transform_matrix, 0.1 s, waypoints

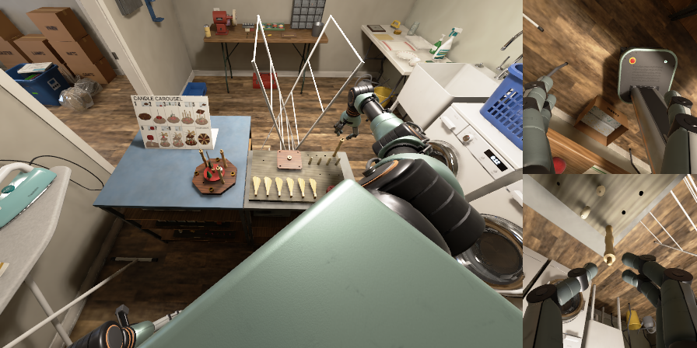R 381 -779 991, 2 -20 -98, 100 9 0, 28, tips 0 -23 145, 12 22 146, -12 22 147. L 225 255 924, 0 4 -100, -3 -100 -4, 126, tips 0 75 145, 12 -74 147, -12 -74 147. Base. Camera 109 -46 1597, 45 -35 -82, -61 -79 0
right matrix: -0.088 0.996 0.018 0.381 0.975 0.090 -0.204 -0.779 -0.205 0.000 -0.979 0.991; gripper: 0.028; thumb: 0.000 -0.023 0.145; index: 0.012 0.022 0.146; middle: -0.012 0.022 0.147
left matrix: 1.000 -0.027 0.005 0.225 -0.027 -0.999 0.042 0.255 0.003 -0.042 -0.999 0.924; gripper: 0.126; thumb: 0.000 0.075 0.145; index: 0.012 -0.074 0.147; middle: -0.012 -0.074 0.147
base: 0.000 0.000 0.000

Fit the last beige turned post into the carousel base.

right matrix: -0.088 0.996 0.019 0.381 0.975 0.090 -0.204 -0.779 -0.205 0.001 -0.979 0.992
left matrix: 1.000 -0.027 0.005 0.226 -0.027 -0.999 0.042 0.256 0.003 -0.042 -0.999 0.924
